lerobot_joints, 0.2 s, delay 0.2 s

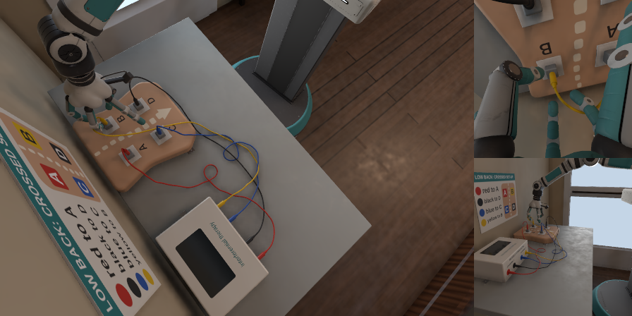R joints 15 71 51 6 49 -31, 793 -180 118, 18 3 -98, 96 20 18, 53, tips 0 -34 147, 113 -37 129, 22 29 147, -20 28 147, -113 -37 129. Torso joints 760. Base. Camera 835 265 804, -29 -10 -95, -64 76 11
{"j1.pos": 15.3, "j2.pos": 71.0, "j3.pos": 50.6, "j4.pos": 5.9, "j5.pos": 49.0, "j6.pos": -30.7, "grip.pos": 34, "thumb_x.pos": 0.0, "thumb_y.pos": -33.9, "thumb_z.pos": 146.6, "index_x.pos": 113.2, "index_y.pos": -37.0, "index_z.pos": 128.7, "middle_x.pos": 21.6, "middle_y.pos": 29.2, "middle_z.pos": 146.8, "ring_x.pos": -19.8, "ring_y.pos": 27.5, "ring_z.pos": 146.6, "little_x.pos": -112.8, "little_y.pos": -36.9, "little_z.pos": 129.1, "t1.pos": 760.2, "forward.pos": 0.0, "left.pos": 0.0, "turn_left.pos": 0.0}

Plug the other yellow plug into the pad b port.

{"j1.pos": 15.6, "j2.pos": 65.5, "j3.pos": 55.3, "j4.pos": 5.9, "j5.pos": 49.9, "j6.pos": -30.8, "grip.pos": 34, "thumb_x.pos": 0.0, "thumb_y.pos": -34.0, "thumb_z.pos": 146.6, "index_x.pos": 113.6, "index_y.pos": -36.6, "index_z.pos": 128.3, "middle_x.pos": 20.6, "middle_y.pos": 29.2, "middle_z.pos": 146.8, "ring_x.pos": -20.0, "ring_y.pos": 28.0, "ring_z.pos": 147.0, "little_x.pos": -112.3, "little_y.pos": -36.9, "little_z.pos": 129.0, "t1.pos": 760.3, "forward.pos": 0.1, "left.pos": 0.0, "turn_left.pos": 0.0}
